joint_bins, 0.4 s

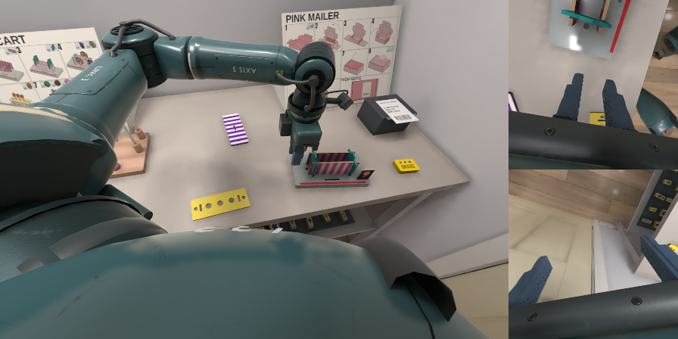R joints 151 70 -117 113 -60 111 -119, 331 -336 1143, 0 0 -100, 30 95 0, 110. L joints 85 37 -87 109 -94 91 15, 424 120 905, 1 -1 -100, -83 -56 0, 26. Torso joints 356. Base. Head 31 53. Camera 93 38 1276, 52 31 -80, 51 -86 0

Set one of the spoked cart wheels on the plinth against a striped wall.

128 128 128 128 128 128 128 255 123 195 132 175 129 126 110 59 128 128 128 128 128 128
